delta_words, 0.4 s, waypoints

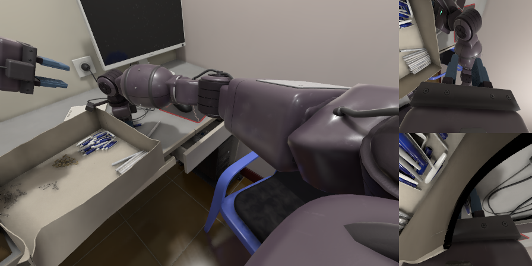R -274 430 527, 0 100 0, -34 0 94, 21. L -330 177 406, 54 53 66, 32 -85 42, 30. Camera 443, 0 67 75, 100 0 0

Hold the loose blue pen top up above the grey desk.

R right 9 up 1 away 2
